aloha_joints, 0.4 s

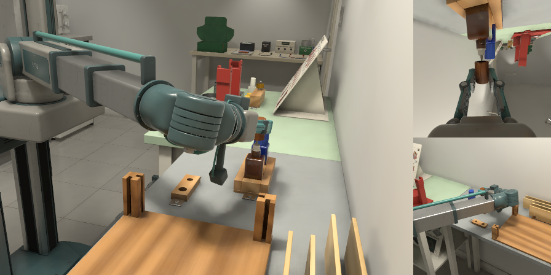R joints 35 90 162 165 75 -108 85, 753 -246 138, 27 93 -25, -96 28 0, 26. Torso joints 554. Camera 833 -936 345, -24 91 -33, 96 27 4
[0.619, 1.574, 0.162, 0.165, 1.301, -1.893, 1.489, 0.27, 0.554]

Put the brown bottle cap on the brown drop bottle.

[0.619, 1.542, 0.162, 0.165, 1.295, -1.883, 1.451, 0.00, 0.554]
